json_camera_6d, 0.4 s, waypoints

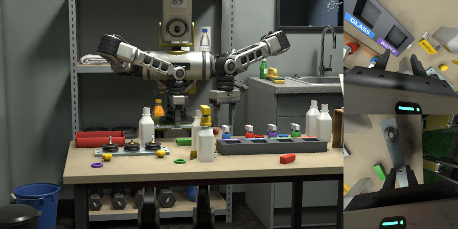R 21 39 2238, 0 99 16, -13 -16 98, 28. L 193 30 2034, 0 99 16, -81 9 -58, 56. Base. Camera 464, 0 -99 -16
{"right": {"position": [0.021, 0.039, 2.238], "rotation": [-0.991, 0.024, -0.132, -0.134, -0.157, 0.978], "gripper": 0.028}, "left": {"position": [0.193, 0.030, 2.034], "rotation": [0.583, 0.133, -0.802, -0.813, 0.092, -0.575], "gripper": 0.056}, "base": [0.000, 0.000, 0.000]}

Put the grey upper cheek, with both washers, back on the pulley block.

{"right": {"position": [0.013, -0.101, 2.206], "rotation": [-0.991, 0.025, -0.131, -0.133, -0.158, 0.978], "gripper": 0.000}, "left": {"position": [0.193, 0.030, 2.034], "rotation": [0.583, 0.133, -0.802, -0.813, 0.092, -0.575], "gripper": 0.056}, "base": [0.000, 0.000, 0.000]}
